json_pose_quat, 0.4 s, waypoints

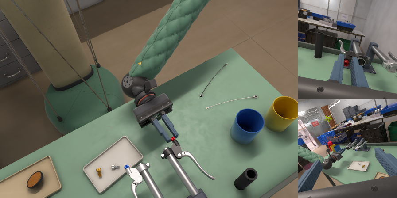R 520 -294 326, 72 69 -7, 68 -72 -18, 110. L 824 163 117, 100 0 0, 0 -100 0, 15. Camera 1054 4 777, -48 22 -85, 51 86 -6
{"right": {"position": [0.520, -0.294, 0.326], "rotation": [0.311, -0.700, -0.214, -0.606], "gripper": 0.110}, "left": {"position": [0.824, 0.163, 0.117], "rotation": [0.000, -0.708, -0.002, -0.707], "gripper": 0.015}}

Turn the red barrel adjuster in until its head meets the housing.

{"right": {"position": [0.519, -0.296, 0.326]}, "left": {"position": [0.824, 0.167, 0.101], "rotation": [0.003, -0.709, 0.002, -0.705]}}
